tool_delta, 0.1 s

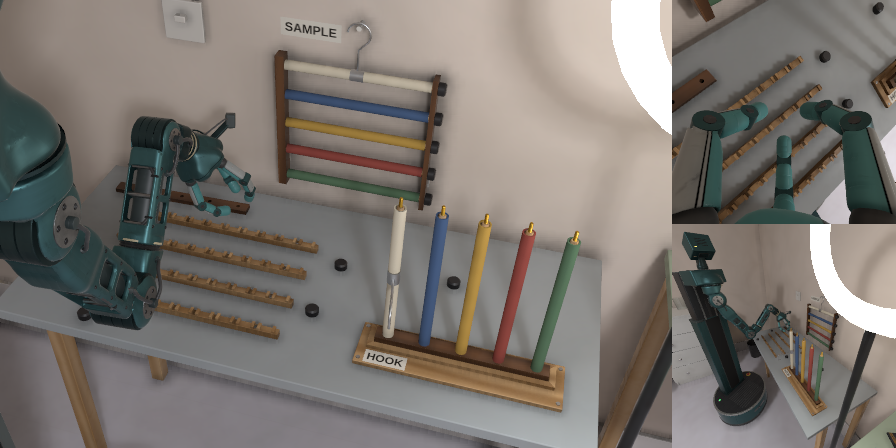R -172 886 1127, 51 85 11, 17 3 -98, 42, tips 0 -29 152, 25 14 152, -26 15 152. Base. Camera 1759, 1 64 76, 100 -2 0

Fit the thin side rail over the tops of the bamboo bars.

R467452498498481502499t500499501i500500500m500499500 B500500500
